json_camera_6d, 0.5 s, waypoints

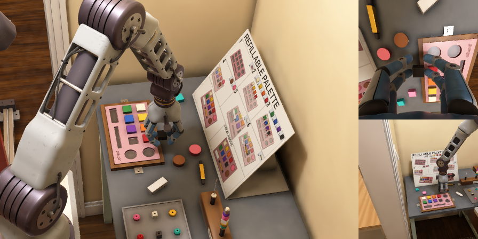R -48 52 1758, -5 69 72, -99 7 -14, 21, tips 19 -18 146, 18 18 147, -18 21 147, -18 -21 147. Base. Camera 1401, 6 -67 -74
{"arm": {"position": [-0.048, 0.052, 1.758], "rotation": [0.147, 0.720, -0.679, -0.988, 0.073, -0.136], "gripper": 0.021, "thumb": [0.019, -0.018, 0.146], "index": [0.018, 0.018, 0.147], "middle": [-0.018, 0.021, 0.147], "ring": [-0.018, -0.021, 0.147]}, "base": [0.000, 0.000, 0.000]}

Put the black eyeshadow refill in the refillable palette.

{"arm": {"position": [-0.128, 0.051, 1.761], "rotation": [0.202, 0.652, -0.731, -0.979, 0.104, -0.178], "gripper": 0.021, "thumb": [0.019, -0.019, 0.146], "index": [0.018, 0.019, 0.147], "middle": [-0.018, 0.017, 0.146], "ring": [-0.018, -0.017, 0.146]}, "base": [0.000, 0.000, 0.000]}
